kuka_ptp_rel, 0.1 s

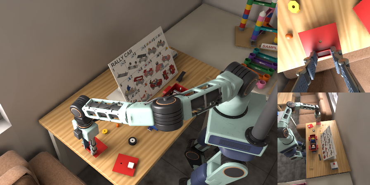R joints -57 79 -64 76 72 68 103, 579 243 54, 1 0 -100, -90 44 0, 36. Torso joints 407. Base. Camera 192 845 1138, 18 -66 -73, -96 -28 1

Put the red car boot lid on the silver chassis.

PTP_REL {A1 -1.57, A2 -2.47, A3 -0.36, A4 5.54, A5 -0.31, A6 -0.89, A7 -3.23}
GRIP(28.6)
